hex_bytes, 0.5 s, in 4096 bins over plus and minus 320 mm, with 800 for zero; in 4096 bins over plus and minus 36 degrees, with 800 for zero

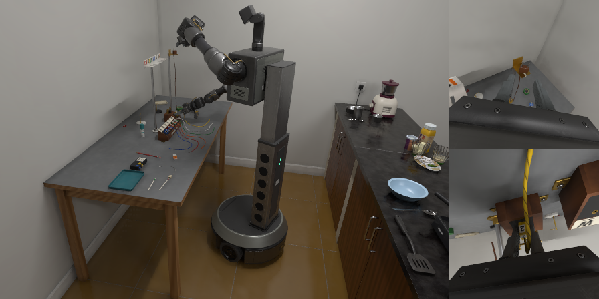R -340 862 2282, -85 50 16, -18 0 -98, 19. L -300 347 2294, -52 50 70, 80 0 60, 39. Base. Camera 1689, 2 45 89, 100 -4 0

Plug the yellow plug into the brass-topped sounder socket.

8008047CF800800800B0C800800800800800800A43800800800
